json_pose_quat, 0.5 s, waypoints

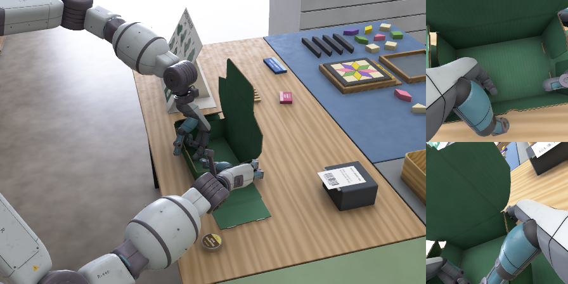R 755 -97 52, 11 92 -37, 96 -20 -21, 119, tips 27 -24 147, 31 139 148, 5 140 149. L 662 29 41, -55 -34 -76, -79 -10 61, 37, tips 22 -17 153, 22 -94 154, 9 -54 93. Base. Camera 301 -1141 941, 29 76 -58, 92 -38 -4
{"right": {"position": [0.755, -0.097, 0.052], "rotation": [0.418, -0.677, -0.475, -0.376], "gripper": 0.119, "thumb": [0.027, -0.024, 0.147], "index": [0.031, 0.139, 0.148], "middle": [0.005, 0.140, 0.149]}, "left": {"position": [0.662, 0.029, 0.041], "rotation": [0.325, 0.734, -0.586, -0.114], "gripper": 0.037, "thumb": [0.022, -0.017, 0.153], "index": [0.022, -0.094, 0.154], "middle": [0.009, -0.054, 0.093]}, "base": [0.000, 0.000, 0.000]}

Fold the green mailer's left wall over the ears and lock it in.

{"right": {"position": [0.754, -0.093, 0.038], "rotation": [0.418, -0.669, -0.474, -0.391], "thumb": [0.012, -0.024, 0.145], "index": [0.029, 0.138, 0.148]}, "left": {"position": [0.663, 0.030, 0.094], "rotation": [0.333, 0.731, -0.584, -0.121], "gripper": 0.030, "thumb": [0.022, -0.025, 0.153], "index": [0.022, -0.090, 0.154], "middle": [0.009, -0.054, 0.092]}}
